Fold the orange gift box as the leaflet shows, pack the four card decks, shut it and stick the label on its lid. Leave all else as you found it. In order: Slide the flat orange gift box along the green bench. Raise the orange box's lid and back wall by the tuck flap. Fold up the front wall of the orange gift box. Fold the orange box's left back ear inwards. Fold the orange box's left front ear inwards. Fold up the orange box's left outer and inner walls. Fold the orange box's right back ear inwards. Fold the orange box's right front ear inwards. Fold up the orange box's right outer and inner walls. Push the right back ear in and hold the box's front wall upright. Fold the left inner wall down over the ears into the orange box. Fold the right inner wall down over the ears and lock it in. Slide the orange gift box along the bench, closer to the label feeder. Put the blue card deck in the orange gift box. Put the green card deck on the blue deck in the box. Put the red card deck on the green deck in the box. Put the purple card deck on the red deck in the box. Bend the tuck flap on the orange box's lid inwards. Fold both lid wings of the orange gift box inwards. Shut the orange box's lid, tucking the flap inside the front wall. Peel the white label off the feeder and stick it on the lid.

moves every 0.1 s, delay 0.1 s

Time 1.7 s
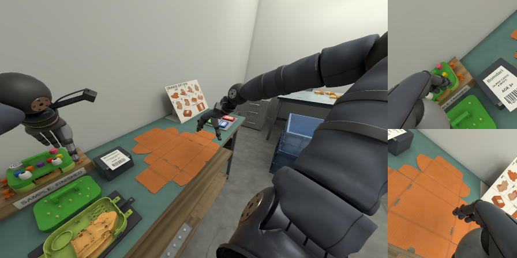C530 R518579382500600500425500566096t515488623i521606624m504606625r487607622l472604602e582499310 L406565335500600500575500434096t515512623i521394624m504394625r487393622l472396602e399545247 E452530

hold
R500498500 L500498500
R500494500e500494500 L500494500e500494500
R500487500e500487500 L500488500e500487500
R500482499e500482500 L500482499e500482500
R500478499e500480499 L500478499e500480500
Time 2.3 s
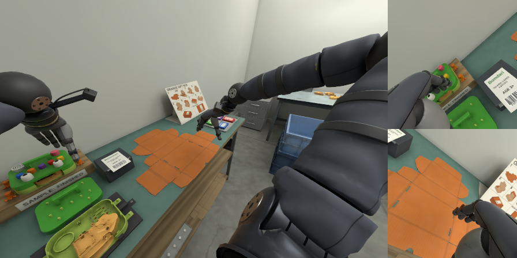C530 R518578382500600500425500566096t515488623i521606624m504606625r487607622l472604602e582499310 L406565335500600500575500434096t515512623i521394624m504394625r487393622l472396602e400545247 E452530

R500475499e500479498 L500475500e501478501
R500477500e500479499 L500477500e501478500
R500478500e500480500 L500478500e500479500
R500479500e500480500 L500479500e500480500
R500481500e500480501 L500481500e500481500
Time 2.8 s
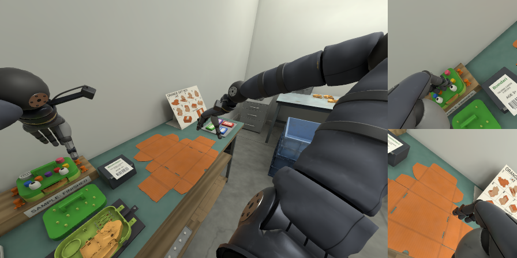C530 R518577382500600500425500566096t515488623i521606624m504606625r487607622l472604602e582499309 L406563335500600500575500434096t515512623i521394624m504394625r487393622l472396602e400544247 E452530

R500481500e500480501 L500481500e499480500
R500480500e500480500 L500480500e500480500
R500480500e500480500 L500480499e500480500
R500480499e500480500 L500480499e500480500
R500480499e500480500 L500480500e500480500
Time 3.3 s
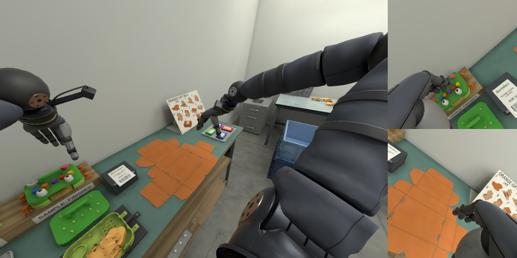C530 R518577382500600500425500566096t515488623i521606624m504606625r487607622l472604602e582499309 L406563335500600500575500434096t515512623i521394624m504394625r487393622l472396602e400544247 E452530

R500480500e500480500 L500480500e500480500
R500480500e500480500 L500480500e500480500
R500480500e500480500 L500481500e500480500
R500480500e500480500 L500481500e500480500
R500483500e500481501 L500482499e499482499
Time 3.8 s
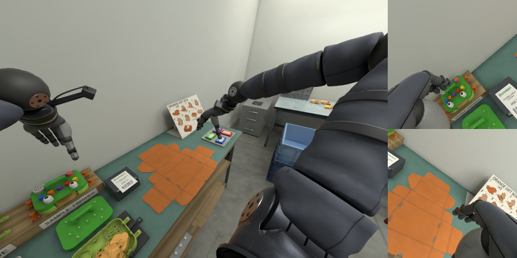C530 R518577382500600500425500566096t515488623i521606624m504606625r487607622l472604602e582499309 L406563335500600500575500434096t515512623i521394624m504394625r487393622l472396602e400544247 E452530

R500488500e500482503 L500487499e498485499
R500494499e500489502 L500494500
hold
hold
hold
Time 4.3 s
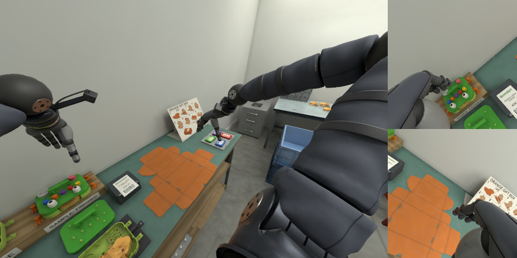C530 R518579382500600500425500566096t515488623i521606624m504606625r487607622l472604602e582499310 L406565335500600500575500434096t515512623i521394624m504394625r487393622l472396602e399545247 E452530

hold
hold
B500500504
B498500516
B497500532
R498499499 L498499498 B495500547
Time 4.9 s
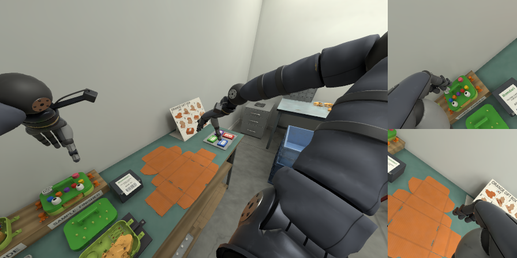C530 R518579382500600500425500566096t515488623i521606624m504606625r487607622l472604602e583499309 L406565335500600500575500434096t515512623i521394624m504394625r487393622l472396602e399545248 E452530

L497499497 B494500558
R497499499 L497500497 B493500565
B493500568
B493500568
B494500564
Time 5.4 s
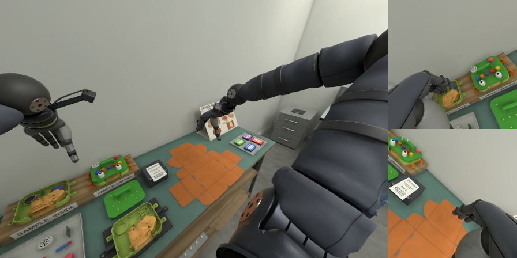C530 R518579382500600500425500566096t515488623i521606624m504606625r487607622l472604602e582499310 L406565334500600500575500434096t515512623i521394624m504394625r487393622l472396602e399545246 E452530

B495500557
B495500545
R501500500 L501500501 B496500531
B498500516
R504500500 L503499502
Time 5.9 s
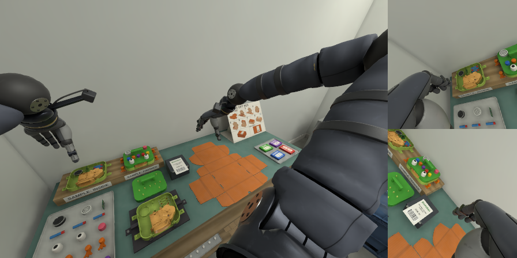C530 R518579382500600500425500566096t515488623i521606624m504606625r487607622l472604602e582499311 L406565335500600500575500434096t515512623i521394624m504394625r487393622l472396602e399545247 E452530

B500500500
B500500502
B500500504
B500500506
B499500508
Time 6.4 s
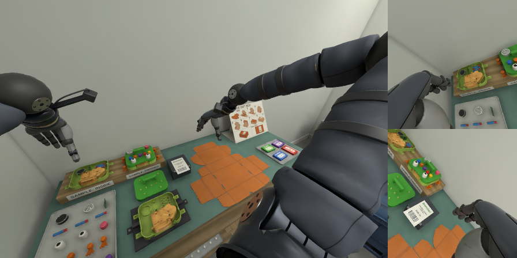C530 R518579382500600500425500566096t515488623i521606624m504606625r487607622l472604602e582499310 L406565335500600500575500434096t515512623i521394624m504394625r487393622l472396602e399545247 E452530

B499500509
B499500510
B499500512
B498500513
B498500513
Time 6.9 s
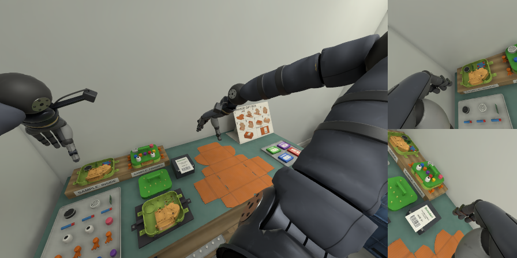C530 R518579382500600500425500566096t515488623i521606624m504606625r487607622l472604602e582499310 L406565335500600500575500434096t515512623i521394624m504394625r487393622l472396602e399545247 E452530

B499500514
B499500515
B498500516
B498500517
B498500517
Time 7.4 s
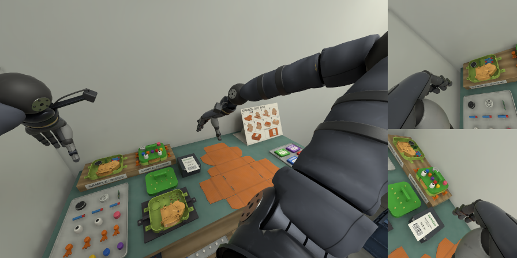C530 R518579382500600500425500566096t515488623i521606624m504606625r487607622l472604602e582499310 L406565335500600500575500434096t515512623i521394624m504394625r487393622l472396602e399545247 E452530

B498500517
B499500517
B499500517
B498500517
B498500517
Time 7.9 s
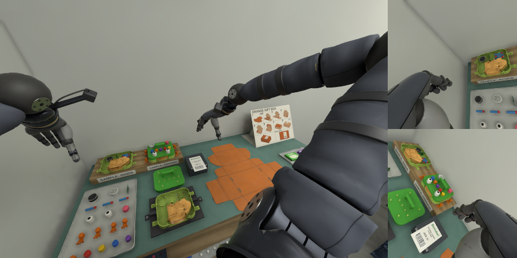C530 R518579382500600500425500566096t515488623i521606624m504606625r487607622l472604602e582499310 L406565335500600500575500434096t515512623i521394624m504394625r487393622l472396602e400545246 E452530

B498500517
B498500516
B498500516
B499500515
B499500514
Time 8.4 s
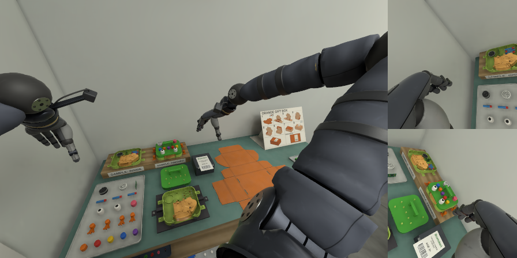C530 R518579382500600500425500566096t515488623i521606624m504606625r487607622l472604602e582499310 L406565335500600500575500434096t515512623i521394624m504394625r487393622l472396602e399545247 E452530

B499500513
B499500512
B499500510
B499500509
B499500508
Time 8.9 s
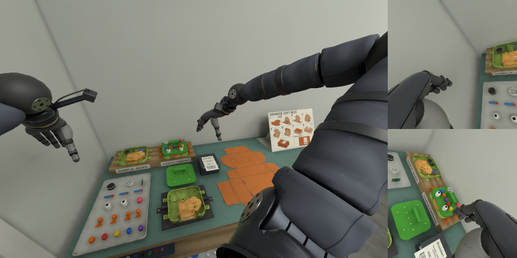C530 R518579382500600500425500566096t515488623i521606624m504606625r487607622l472604602e582499310 L406565335500600500575500434096t515512623i521394624m504394625r487393622l472396602e399545247 E452530

B499500507
B499500505
B500500504
hold
B500500501
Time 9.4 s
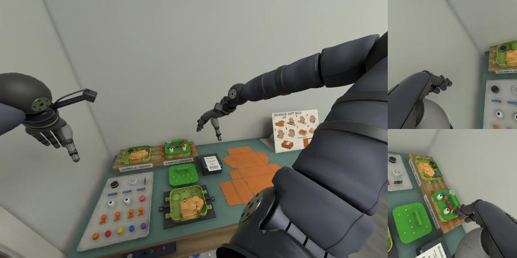C530 R518579382500600500425500566096t515488623i521606624m504606625r487607622l472604602e582499310 L406565335500600500575500434096t515512623i521394624m504394625r487393622l472396602e399545247 E452530

hold
hold
hold
hold
hold
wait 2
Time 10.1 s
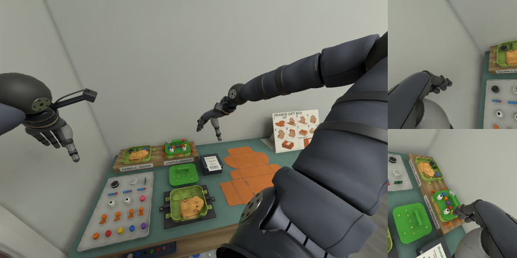C530 R518579382500600500425500566096t515488623i521606624m504606625r487607622l472604602e582499310 L406565335500600500575500434096t515512623i521394624m504394625r487393622l472396602e399545247 E452530

hold
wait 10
B498500502
B492500508
B484500517
B476499527
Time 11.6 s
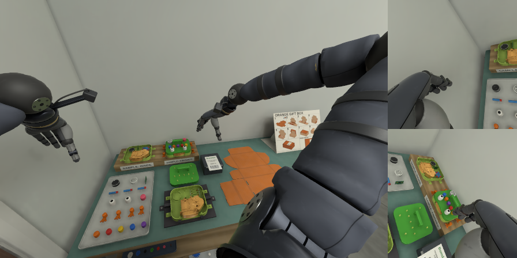C530 R518579382500600500425500566096t515488623i521606624m504606625r487607622l472604602e583499309 L406566335500600499575499434096t515512623i521394624m504394625r487393622l472396602e400545246 E452530

R501498497 L501498496 B468499536
R500498497 L500498496 B461498542
R500499498 B454498549
B448497555
B443497561
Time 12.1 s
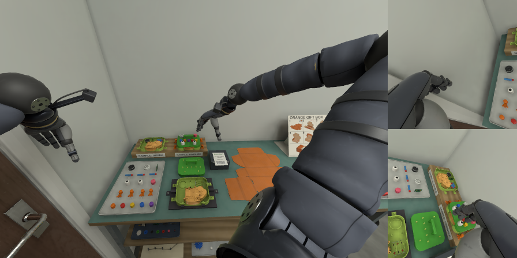C530 R518579382500600500425500566096t515488623i521606624m504606625r487607622l472604602e583499310 L406565335500600500575500434096t515512623i521394624m504394625r487393622l472396602e400545246 E452530

R501499499 L501499498 B439496565
B436496569
B433495571
B431495572
B431495572
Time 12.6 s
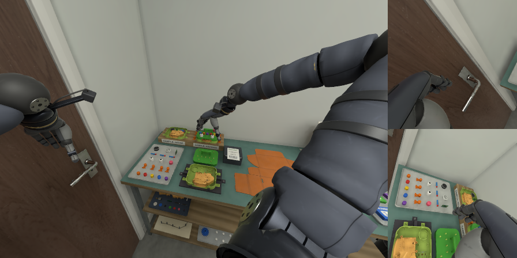C530 R518579382500600500425500566096t515488623i521606624m504606625r487607622l472604602e582499310 L406565335500600500575500434096t515512623i521394624m504394625r487393622l472396602e400545246 E452530

B432495571
B434495570
B437496566
L500500501 B440496562
B444496559
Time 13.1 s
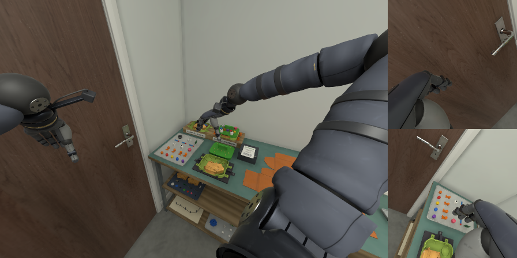C530 R518579382500600500425500566096t515488623i521606624m504606625r487607622l472604602e582499311 L406565335500600500575500434096t515512623i521394624m504394625r487393622l472396602e399545247 E452530

B450497553
L500500501 B457498545
R500501502 B463498538
B470498532
R500501501 L500501502 B478499522
